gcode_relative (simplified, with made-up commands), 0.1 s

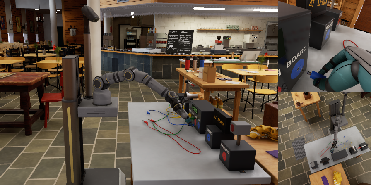R 638 -364 52, 54 0 -84, 0 -100 0, 3, tips 13 28 104, 13 49 106, 5 38 52. Base. Camera 216 -1753 588, 7 97 -23, 100 -6 2

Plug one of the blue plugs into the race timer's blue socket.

G91 G1 X1.3 Y0.1 Z0.8 A0.0 B0.0 C0.0 S0.0
M100 (thumb) 0.0 2.0 0.0
M100 (index) 0.1 -2.0 -1.0
